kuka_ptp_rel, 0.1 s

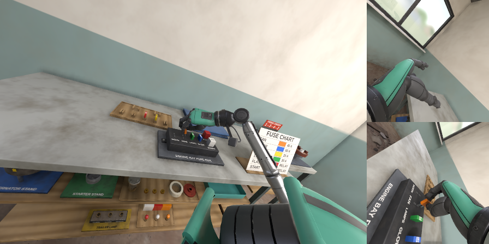R joints 148 135 -92 123 103 -70 -57, 397 -518 848, 44 -25 -86, 76 61 22, 0, tips 7 44 121, 23 55 126, 7 62 127, -10 43 56, -22 42 51. L joints 51 19 -28 144 -17 -74 112, 567 79 999, 77 -64 -2, -63 -75 -20, 96, tips 15 12 123, 24 -105 124, 6 -106 125, -10 -40 66, -21 -39 60. Torso joints 57. Base. Head -59 14. Camera 236 -80 1093, 35 -84 -42, -78 -51 35

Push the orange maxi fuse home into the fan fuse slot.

R: PTP_REL {A1 0.07, A2 2.04, A3 -0.49, A4 0.46, A5 1.22, A6 2.49, A7 0.23}
L: PTP_REL {A1 -0.09, A2 0.04, A3 0.01, A4 -0.01, A5 -0.02, A6 0.07, A7 0.04}
